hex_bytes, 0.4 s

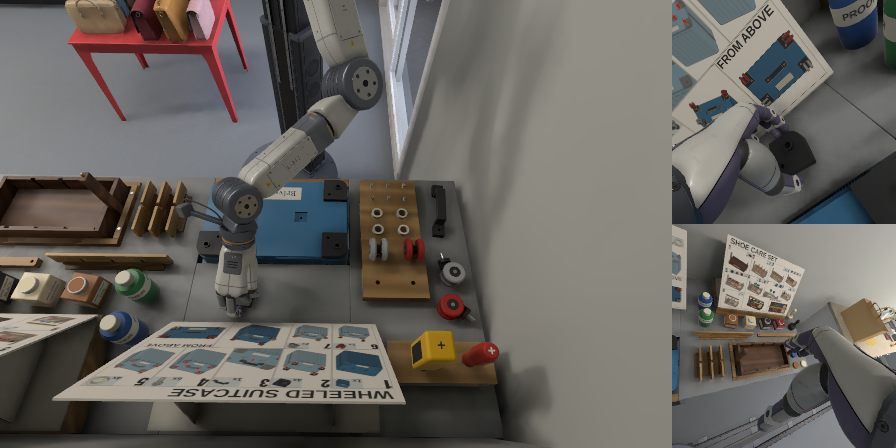R -431 258 571, 0 100 0, -63 0 -78, 96, tips 15 -12 123, 21 106 124, 4 106 125, -13 107 122, -28 104 102. L -197 705 230, 0 100 0, 13 0 99, 63, tips 15 -7 125, 23 -87 126, 6 -84 126, -10 -40 66, -21 -39 59. Base. Camera 723, 1 87 49, 100 -1 0

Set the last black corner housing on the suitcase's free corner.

8008008008008008000008008008008008008008008008008008008008008008008008008008008008007658027B98007FF83980080986B801800800800800800800800800800
